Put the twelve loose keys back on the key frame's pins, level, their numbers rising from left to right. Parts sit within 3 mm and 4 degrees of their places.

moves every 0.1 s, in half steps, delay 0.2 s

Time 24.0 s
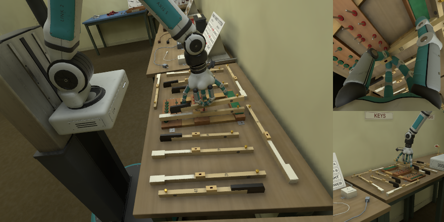C538 R520611393513599501495502400008t500489646i589471645m507510645r494510645l411471645e446471385

R497518498501498498500
R497514498501500498500
R497510498
R498506499
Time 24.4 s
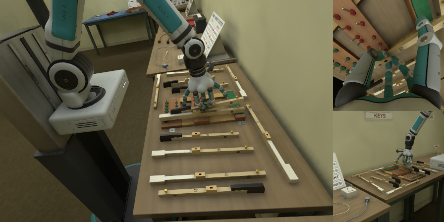C538 R520614393515599501497502400008t500489646i589471645m507510645r494510645l411471645e449472385

R498504499
Rr508475482
hold
hold
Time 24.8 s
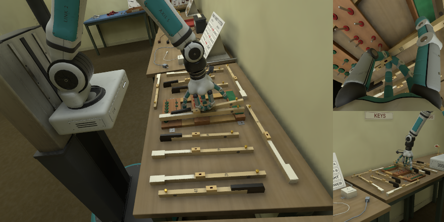C538 R520617393515599501497502400008t500489646i589471645m507510645r494510645l411471645e450473385

Rt500516490m495487492r505487492
Rt500501500m500499500r501500500
R498496499t500499500m500501500r500501500
R498494499r499500500
Rt500500499m500500499r499500499
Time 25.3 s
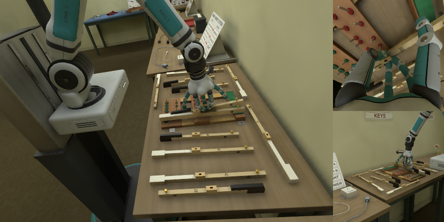C538 R520617393515599501497502400011t500487647i589471645m508511646r493511646l411471645e450473385

R497492498t500500499m501500499r499500499
R497484498t500496499i502500499m503503499r497503499l498499499
R500474500t500493499i512496493m505506500r495505500l489496494
R505472509500492500500t500494500i513496492m504504501r496505501l484495491
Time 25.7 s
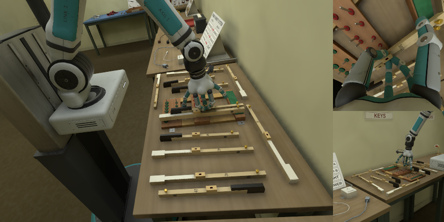C538 R520615393515599501497502400013t500485646i589471645m508512645r492512645l411471645e450472385

R518474522500484503500t500497501i513496492m502502502l485495490
R535484546499468504500i511496492r499501501l488496491
R554494568499452504500i509497493m500500501l491497493
R565500582499442504500i508497494l494498495
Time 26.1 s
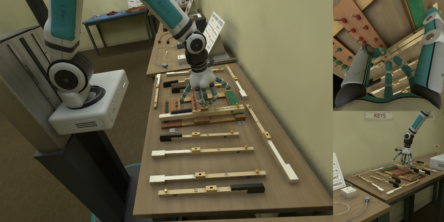C538 R523610397514599503505502400026t500479646i603467637m512517646r488517646l395466636e447471386

R570498589499438504500
R571498591499438504500i503499497
R569498593498438503500i501500499l499500499
R571498591498436503500
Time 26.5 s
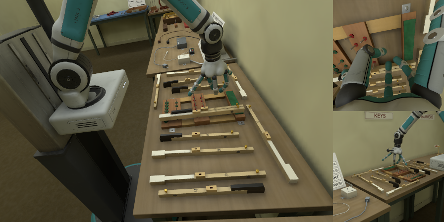C538 R537610415508600506547501412026t500479646i612463630m512517647r488517646l388464630e457478392

R572496593498436503500
R572498593496438502500
R571498591497438500500
R566500588497440500500
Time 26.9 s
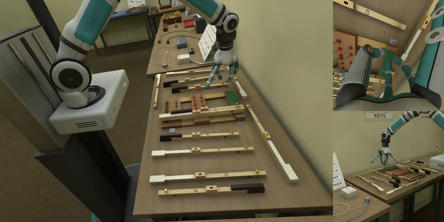C538 R553610436502600505582501443026t500479646i613463629m512517647r488517646l387464629e469490402

R562502580496444499500
R552516567497454498500
R539530551498466499500
R524536531498478499500
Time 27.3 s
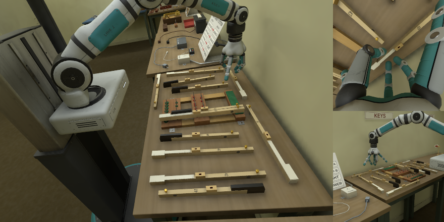C538 R567611454499600502599501483026t500479646i613463629m512517647r488517646l387464629e480508412

R512532514500488497500
R503520505
R500510500
hold
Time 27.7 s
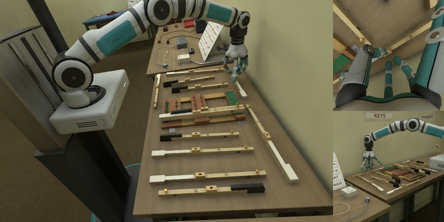C538 R572619460500600500600500497026t500479646i613463629m512517647r488517646l387464629e484523417

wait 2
R497498498
hold
R498506496
R501516493t500501500m499498500r500499500
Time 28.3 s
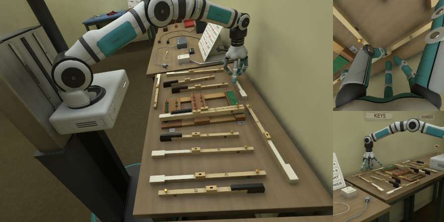C538 R572620460500600501600500497026t500479646i613463629m512517647r488517646l387464629e485524418

R502524494t500505500m497496500r502496500
R500526497500500500500m497495500
R497520498t500505500m496495499r503496500
R497514498t500505500m496495499r503496500
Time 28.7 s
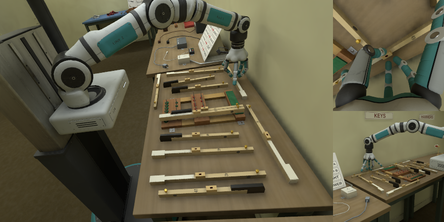C538 R573623460500600501600500497023t500481647i613463629m511515647r488516646l387464629e485526418

Rt500505500m496495500r503496500
R497502498t500500499m500499500r503496500
Rt500505497m498496497r503497498
R498498499t500518489i496501504m491486490r509488491l504501504
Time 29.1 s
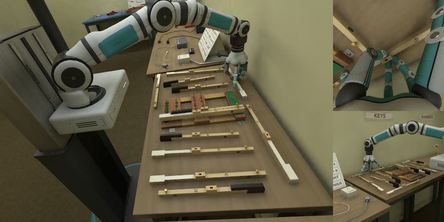C538 R573627460500600500600500497012t500486647i613463629m507511647r491512647l387464629e486528418

R498488499t500528480i494502505m485478482r514480483l506502505
R497474498t500531476i494502505m484475478r515477479l506502505
R497452498i494502505r515477480l506502505
R498436499i494502505m485476479r514478481l506502505
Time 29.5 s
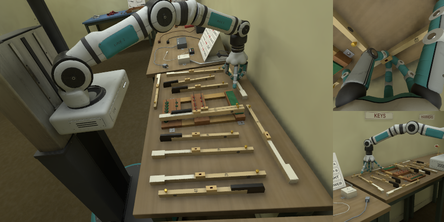C538 R573626460500600500600500497008t500488646i610464632m506510646r493510646l390464632e486528418

R498438499t500529477i494502505l506502505
R497450498i494502504l506502504
R497470498i495502504l505501503
hold
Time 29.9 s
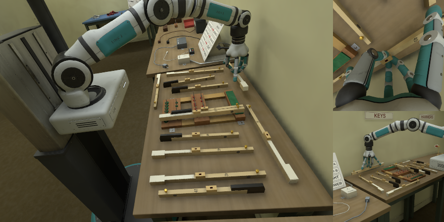C538 R573615460500600500600500497007t500488646i603467638m506510646r494510645l397467638e484522417

Ri497501502m486475479l504501503
Ri501500499r513478481l505502503
R497496498l503501501
R492488494500504500500l499500499
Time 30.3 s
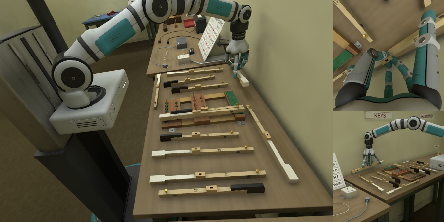C538 R572612459500600500600500497007t500488646i598468641m506510646r494510645l402468641e484520417

R486478486500510500500l501500500
R468464467503522500500l503501502
R450456448503536500500
R435464431506546499500
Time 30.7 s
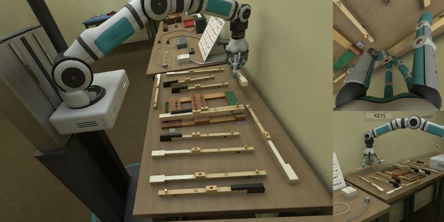C538 R571610458500600500600500494007t500488646i596469643m506510646r494510645l405469642e483517416

R427484425507552498500
R421494420507556498500
R416496416507560498500
R413498411508562496500m487474478r512477481l499500499
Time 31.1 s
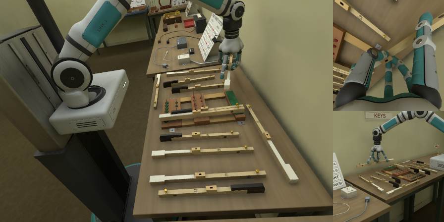C538 R559604445502600504593500463007t500488646i596469643m506510646r494510645l408470645e473496408

R411498409507562495500
R411498409502562497500
R411498412501562498500l502501501
R413498413500562500500
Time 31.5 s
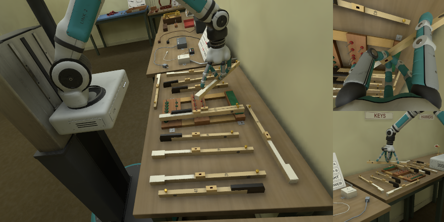C538 R541604427508599508566500425007t500488646i596469643m506510646r494510645l408470644e459480397

R415498415500562500500
R422498421499556502500
R434498432499546502500
R452502452499534502500
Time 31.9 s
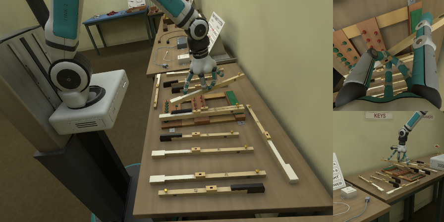C538 R523604408512599504526501403007t500488646i596469643m506510646r494510645l410471645e444470389

R471510472499520502500
R487516484499510502500
R495520493t501529477m488474479r511477482l501500500
R497518498
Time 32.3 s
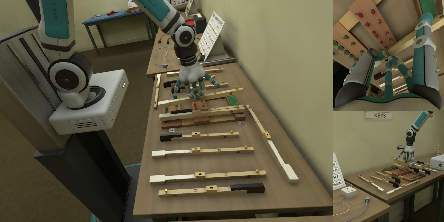C538 R512605398512599501499501400007t500488646i596469643m506510646r494510645l410471645e437467386

R497510498
R498502499
R498500499
hold
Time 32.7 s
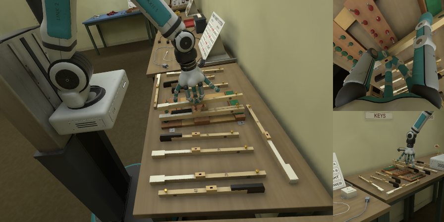C538 R511609397511599500498500400007t500488646i596469643m506510646r494510645l411471645e440468386

hold
hold
R497500495501502493500
R495502493503504487500
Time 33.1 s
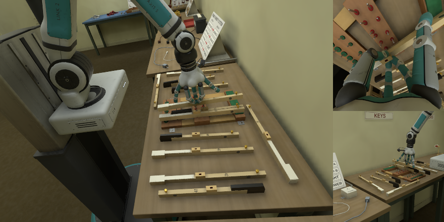C538 R511609397512599500498500400007t500488646i596469643m506510646r494510645l411471645e440468386

R494504495501504488500
R497506498501502493500
R498510499501498496500
R497510498501496496500
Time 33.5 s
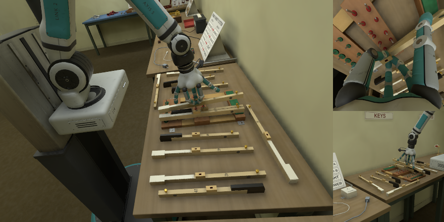C538 R511610396518598501495501400007t500488646i596469643m506510646r494510645l411471645e439468386

R497514498t501529477m489473478r510477482
R497518498
R498518499
R498514499
